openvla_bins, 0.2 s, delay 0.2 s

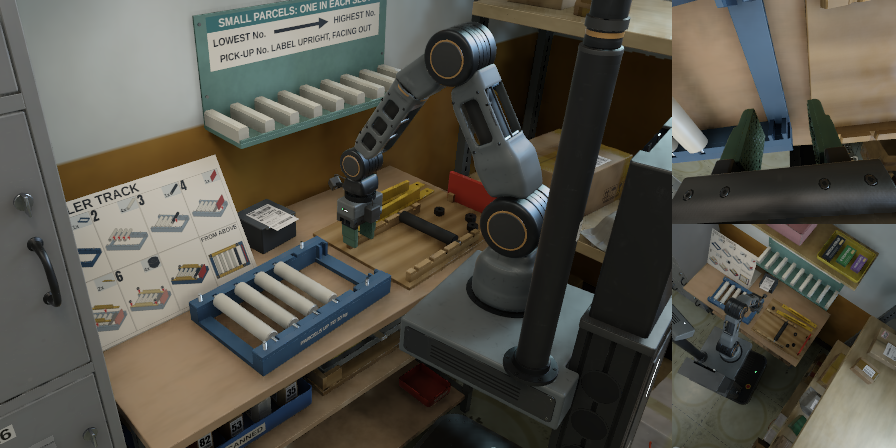R 52 27 1420, -1 86 51, 70 -35 62, 45. Base. Camera 852, 1 -86 -51

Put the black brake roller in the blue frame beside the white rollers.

157 115 149 129 130 128 121 128 128 128
